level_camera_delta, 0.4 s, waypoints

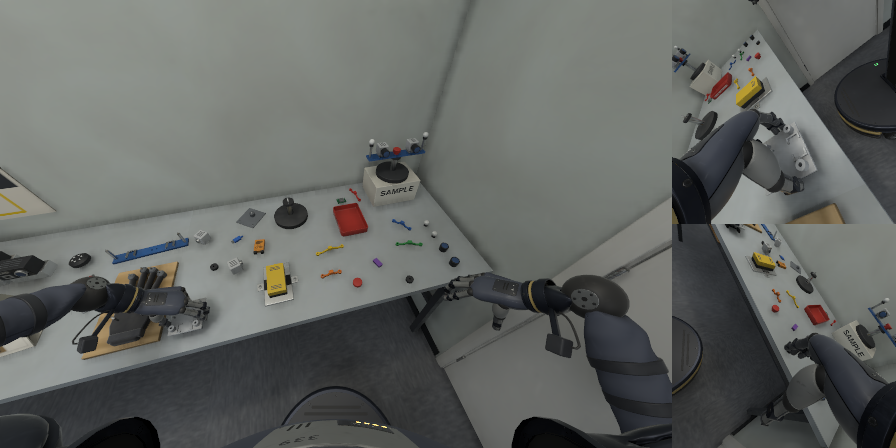R 330 547 211, 0 100 0, -77 0 64, 96, tips 15 -12 123, 21 106 124, 4 106 125, -13 107 122, -28 104 102. L -423 651 224, 1 100 0, -97 1 -26, 81, tips 15 1 124, 24 -95 125, 6 -95 125, -10 -41 58, -21 -39 53. Base. Head 0 48. Camera 689, 0 74 67, 100 0 0

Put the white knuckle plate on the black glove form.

R500500500 L455438507500500500486t500480501i499511501m500509500r500499499l500499499 B500500500
